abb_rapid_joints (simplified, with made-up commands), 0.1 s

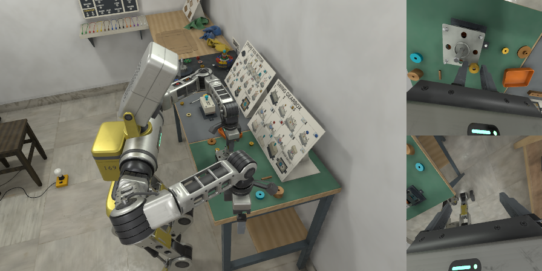R joints -19 128 34 105 -54 89 -147, 380 -309 292, 0 0 -100, 0 -100 0, 110. L joints 91 43 -87 116 -88 93 -93, 386 141 128, 0 0 -100, -23 97 0, 29. Torso joints 387. Base. Camera 309 -805 1055, -3 74 -67, 100 0 -5
T_ROB_R: MoveAbsJ [-19.3,127.6,34.4,105.4,-53.5,89.5,-147.1], v10, fine, tool0;
T_ROB_R: g_MoveTo 110.0;
T_ROB_L: MoveAbsJ [90.8,42.7,-87.1,115.6,-88.2,93.0,-93.5], v10, fine, tool0;
T_ROB_L: g_MoveTo 28.6;
Set_torso [386.7];
Set_base [0.0,0.0,0.0];

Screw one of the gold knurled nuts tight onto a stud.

T_ROB_L: MoveAbsJ [90.5,42.7,-86.7,115.5,-88.2,93.3,-66.0], v20, fine, tool0;
